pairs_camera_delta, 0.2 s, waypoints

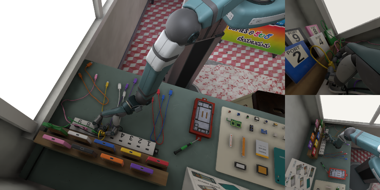R -165 164 744, -32 94 -12, -95 -32 -4, 5, tips 18 32 107, 18 62 107, 7 42 73. Base. Camera 1599, 7 -45 -89

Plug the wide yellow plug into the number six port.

position x=+0 y=+1 z=+0 rotation rx=+0.0 ry=+0.0 rz=-0.1 grip=+1 thumb thumb_x=-1 thumb_y=+0 thumb_z=-1 index index_x=+0 index_y=+0 index_z=+0 middle middle_x=+0 middle_y=+1 middle_z=+1 | base forward=+0 left=+0 turn_left=+0.0
